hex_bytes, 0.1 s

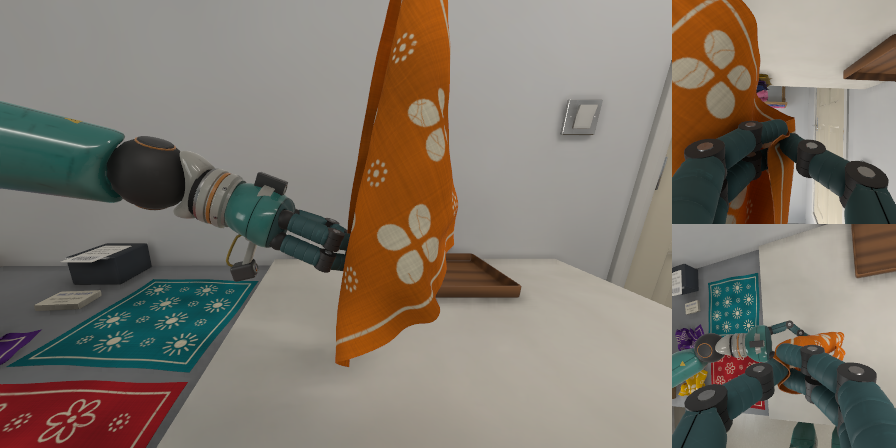R 66 -175 234, -30 88 37, 95 32 -2, 0, tips 0 -4 144, 12 2 145, -12 5 145. L 28 94 261, 93 36 2, -1 -2 100, 0, tips 0 5 143, 12 -5 145, -12 -6 145. Base. Head 0 14. Camera 1075, 0 24 97, 100 0 0

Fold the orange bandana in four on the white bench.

7DA7EF7F8800800800FFF8008008008008008008008008007F181A7F980182984DFFF800800800800800800800800800800800800800800
